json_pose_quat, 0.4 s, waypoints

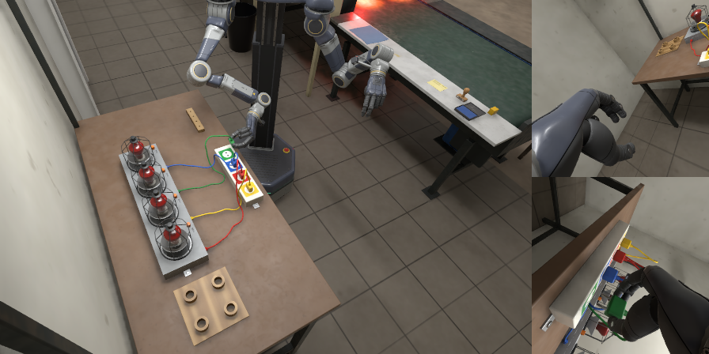R 518 -99 93, 51 -81 -29, 84 54 0, 29, tips 15 24 124, 23 68 125, 6 68 125, -10 42 56, -22 42 51. L 452 429 277, 34 -5 -94, -93 14 -34, 42, tips 15 -18 125, 24 -75 125, 6 -75 125, -10 -40 66, -21 -39 60. Base. Camera 1517 52 1117, -63 0 -78, -7 100 6
{"right": {"position": [0.518, -0.099, 0.093], "rotation": [0.523, 0.386, 0.703, -0.287], "gripper": 0.029, "thumb": [0.015, 0.024, 0.124], "index": [0.023, 0.068, 0.125], "middle": [0.006, 0.068, 0.125], "ring": [-0.010, 0.042, 0.056], "little": [-0.022, 0.042, 0.051]}, "left": {"position": [0.452, 0.429, 0.277], "rotation": [0.112, -0.642, 0.747, -0.131], "gripper": 0.042, "thumb": [0.015, -0.018, 0.125], "index": [0.024, -0.075, 0.125], "middle": [0.006, -0.075, 0.125], "ring": [-0.010, -0.040, 0.066], "little": [-0.021, -0.039, 0.060]}, "base": [0.000, 0.000, 0.000]}

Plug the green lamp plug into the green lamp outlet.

{"right": {"position": [0.539, -0.118, 0.082], "rotation": [0.577, 0.357, 0.665, -0.311], "gripper": 0.014, "thumb": [0.017, 0.052, 0.115], "index": [0.022, 0.054, 0.121], "middle": [0.005, 0.055, 0.120], "ring": [-0.010, 0.042, 0.057], "little": [-0.021, 0.042, 0.051]}}
